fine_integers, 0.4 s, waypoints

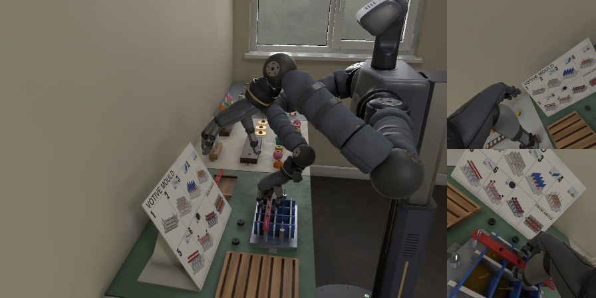R 370 96 78, 0 0 -100, 100 0 0, 12, tips 16 28 124, 16 66 126, 7 44 65, -10 42 58, -22 41 52. L 450 400 426, 0 0 -100, -100 0 0, 96, tips 15 12 123, 21 -106 124, 4 -106 125, -13 -107 122, -28 -104 102. Base. Camera 319 1250 813, 16 -90 -41, -98 -17 -1
37008,9628,7759,22224,22133,-15,1177,1641,2813,12417,1569,6578,12551,658,4403,6485,-981,4197,5782,-2224,4089,5167,44951,39967,42635,22208,-22207,14,9600,1511,1200,12309,2107,-10565,12423,399,-10619,12530,-1252,-10689,12154,-2812,-10438,10221,0,0,0

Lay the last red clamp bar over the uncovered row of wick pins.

37691,8915,10555,22221,22130,-12,1544,1546,2549,12411,1468,6819,12550,659,4369,7248,-977,4186,6281,-2163,3897,5886,44957,39948,42642,22209,-22208,12,9600,1511,1200,12309,2107,-10565,12424,399,-10619,12530,-1252,-10689,12154,-2812,-10438,10221,0,0,-2
